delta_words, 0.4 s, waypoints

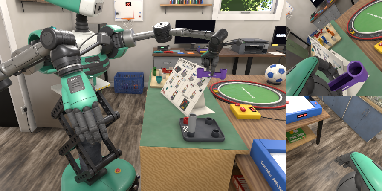R -121 264 464, 15 94 31, 37 24 -90, 96, tips 15 -12 123, 21 106 124, 4 106 125, -13 107 122, -28 104 102. L 362 298 1037, 0 100 1, -4 1 -100, 21, tips 15 -27 125, 24 -63 126, 6 -64 125, -10 -43 56, -22 -42 51. Base. Camera 1338, 0 38 92, 100 0 0

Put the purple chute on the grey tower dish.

R away 1 tipaway 0 L left 40 down 100 near 50 tipnear 1 cw 1 close 15t502482495i498509497m500508497r499500500l501501501 B500500500
